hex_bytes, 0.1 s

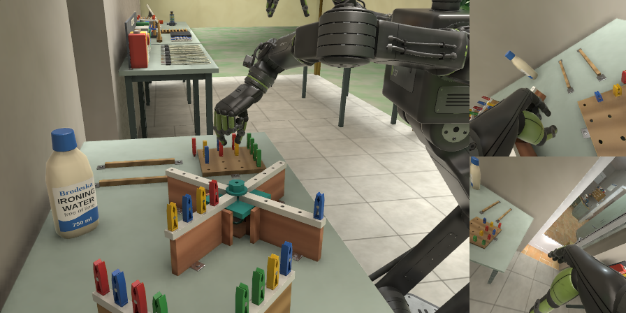R 175 81 1443, 0 100 0, -100 0 1, 96, tips 15 -12 123, 21 106 124, 4 106 125, -13 107 122, -28 104 102. L -9 344 961, -1 100 0, 91 1 41, 10, tips 15 -29 125, 15 -64 125, 6 -43 74, -10 -40 66, -22 -39 60. Base. Camera 464, 0 38 93, 100 0 0

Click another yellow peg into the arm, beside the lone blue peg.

8008008008008008000008008008008008008008008008008008008008008008009657E383E7FE80D8B4E63800800800800800800800800800800800800800800800800800800
